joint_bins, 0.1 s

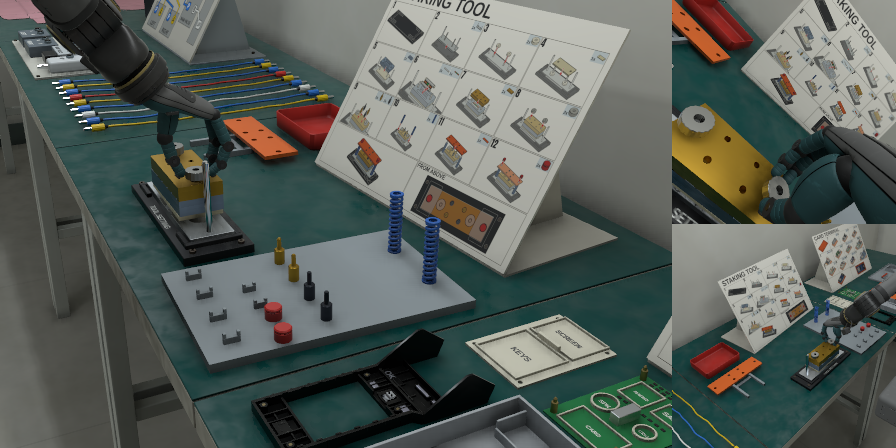R joints 72 55 76 139 -122 48 94, 435 10 90, 1 0 -100, 100 -9 1, 22, tips 12 21 104, 19 54 104, 3 58 105. Torso joints 581. Base. Camera 176 -869 434, 42 81 -42, 89 -46 1

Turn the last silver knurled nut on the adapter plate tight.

128 128 128 128 128 128 128 108 129 125 128 128 131 128 128 129 128 128 128 128 128
